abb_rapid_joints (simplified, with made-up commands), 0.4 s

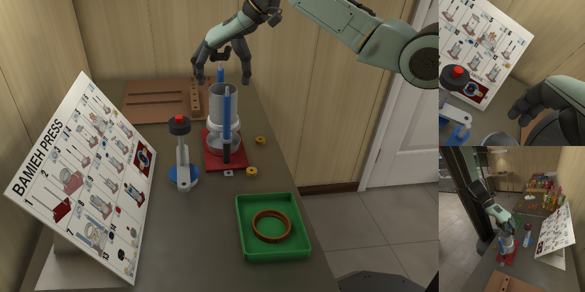R joints 33 13 98 20 -79 -33, 591 -227 1016, 0 0 -100, 100 4 0, 91, tips 19 1 149, 31 112 150, 9 112 150, -13 49 78. Torso joints 833. Camera 483 564 1408, 12 -79 -61, -99 -14 -1
MoveAbsJ [32.7,13.2,97.5,20.4,-79.5,-33.1], v10, fine, tool0;
g_MoveTo 91.4;
Set_thumb [19.2,1.4,148.6];
Set_index [30.6,111.6,149.9];
Set_middle [8.5,112.2,149.8];
Set_ring [-13.3,48.6,78.1];
Set_torso [833.1];

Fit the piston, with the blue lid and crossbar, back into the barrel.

MoveAbsJ [24.6,10.2,102.8,19.0,-80.8,-30.3], v300, fine, tool0;
g_MoveTo 89.4;
Set_thumb [19.6,2.0,148.6];
Set_index [30.8,110.3,149.9];
Set_middle [8.6,110.0,149.8];
Set_ring [-13.3,48.7,78.8];
